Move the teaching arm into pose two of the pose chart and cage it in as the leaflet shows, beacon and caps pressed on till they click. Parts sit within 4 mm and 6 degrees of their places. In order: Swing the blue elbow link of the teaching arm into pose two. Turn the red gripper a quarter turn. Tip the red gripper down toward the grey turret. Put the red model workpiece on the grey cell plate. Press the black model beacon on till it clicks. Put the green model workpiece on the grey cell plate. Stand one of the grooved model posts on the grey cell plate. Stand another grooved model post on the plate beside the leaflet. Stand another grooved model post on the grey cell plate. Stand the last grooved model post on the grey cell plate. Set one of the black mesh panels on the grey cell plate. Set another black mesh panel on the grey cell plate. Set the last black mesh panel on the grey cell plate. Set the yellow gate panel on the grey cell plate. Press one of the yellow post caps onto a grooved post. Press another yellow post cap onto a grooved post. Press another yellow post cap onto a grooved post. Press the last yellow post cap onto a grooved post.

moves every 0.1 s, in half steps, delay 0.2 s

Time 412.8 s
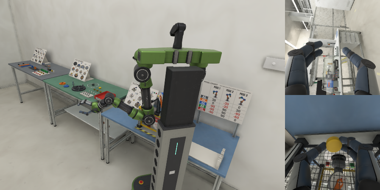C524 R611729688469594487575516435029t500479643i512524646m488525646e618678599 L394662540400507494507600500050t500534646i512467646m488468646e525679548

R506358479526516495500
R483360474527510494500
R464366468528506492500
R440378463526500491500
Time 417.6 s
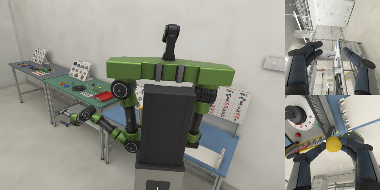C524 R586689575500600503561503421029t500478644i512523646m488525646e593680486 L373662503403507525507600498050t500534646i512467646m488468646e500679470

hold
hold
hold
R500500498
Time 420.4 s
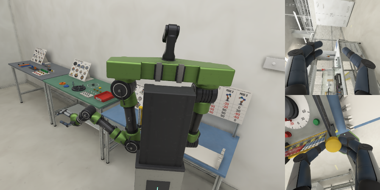C524 R582699576504600498563496422029t500477644i512522645m488524645e592680485 L373662503403507525507600498050t500534646i512467646m488468646e500679470

hold
hold
hold
R502504498
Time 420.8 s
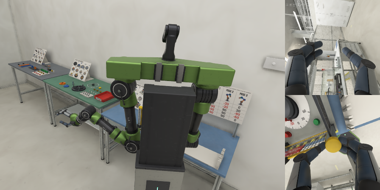C524 R582700576504600498563496422029t500477644i512522645m488523645e592680485 L373662503403507525507600498050t500534646i512467646m488468646e500679470

R502498498
R502492498
R502488498
Rt500529487m500474489
R500488498
hold
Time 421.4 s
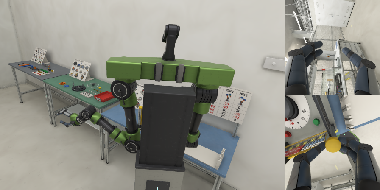C524 R582699576503600498563496422029t500477645i512522645m488523645e592680485 L373662503403507525507600498050t500534646i512467646m488468646e500679470

hold
hold
hold
R502504498
R502508498t500523492i500481493m500480493
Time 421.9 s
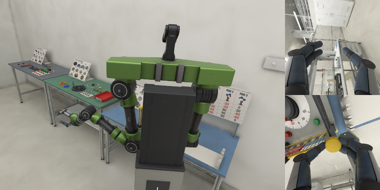C524 R582698576504600498563496422029t500477645i512522645m488523645e592680486 L373662503403507525507600498050t500534646i512467646m488468646e500679470

R502510498t500508498i500493498m500493498
R500504498t500499500i500501500m500501500
Rt500498500i500502500m500502500
Rt500497500i500503500m500503500
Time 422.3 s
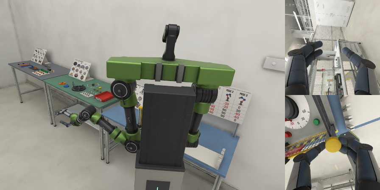C524 R582699576504600498563496422031t500476645i512523646m488525645e592680485 L373662503403507525507600498050t500534646i512467646m488468646e500679470

Rt500497500i500503500m500503500
Rt500497500i500503500
hold
R502496496t500496500i500503500m500503500
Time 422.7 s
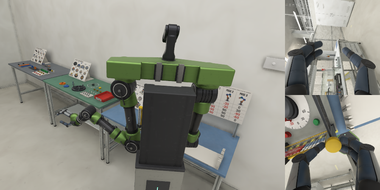C524 R582700576504600498563496422039t500472645i512527646m488528645e592680485 L373662503403507525507600498050t500534646i512467646m488468646e500679470

R500478496t500490501i500509501m500510501
R500456498i500509501
R504428500502500498500t500493500i500508501m500507501
R516414500502500494500
R550430497506498486500t500498500
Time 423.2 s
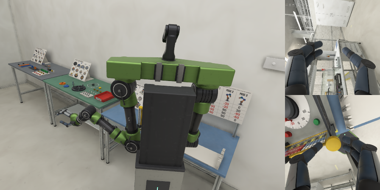C524 R582696576504600498563496422055t500463646i512535647m488536646e592679488 L373662503403507525507600498050t500534646i512467646m488468646e500679470

R586460492510496478500t500499500
R614486490513494472500
R628496487513492470500
R632498487513492468500
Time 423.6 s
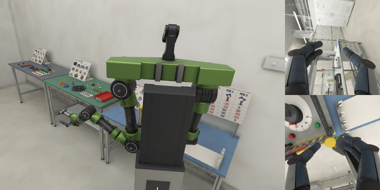C524 R590686576512599502563494423059t500461646i512537647m488538647e593679490 L373662503403507525507600498050t500534646i512467646m488468646e500679470

R634498487513492466500
R634498487513492466500
R632498485513492464500
R632498485513492464500
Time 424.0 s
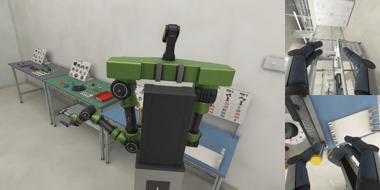C524 R612686574528595510565488425059t500461645i512537647m488538647e595680485 L373662503403507525507600498050t500534646i512467646m488468646e500679470

R628498485511494464500
R610498486509494470500
R586498488507496476500
R554498491506496484500
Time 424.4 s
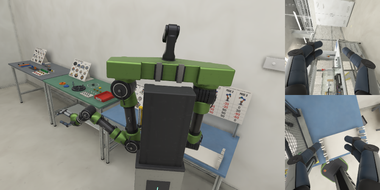C524 R633686572545588518565481427059t500461645i512537647m488538647e596680481 L373662503403507525507600498050t500534646i512467646m488468646e500679470

hold
hold
R504498498
hold
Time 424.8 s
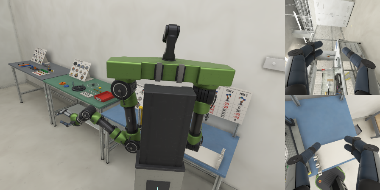C524 R642685571552583521565477428059t500461645i512537647m488538647e596680479 L373662503403507525507600498050t500534646i512467646m488468646e500679470

hold
hold
hold
hold
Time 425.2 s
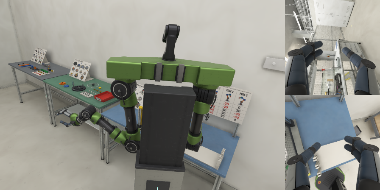C524 R642685571552583521565477428059t500461645i512537647m488538647e596680479 L373662503403507525507600498050t500534646i512467646m488468646e500679470

hold
hold
hold
hold
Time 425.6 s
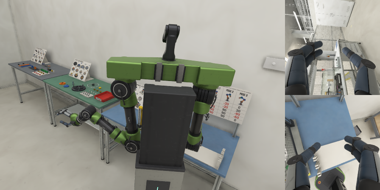C524 R642685571552583521565477428059t500461645i512537647m488538647e596680479 L373662503403507525507600498050t500534646i512467646m488468646e500679470

done
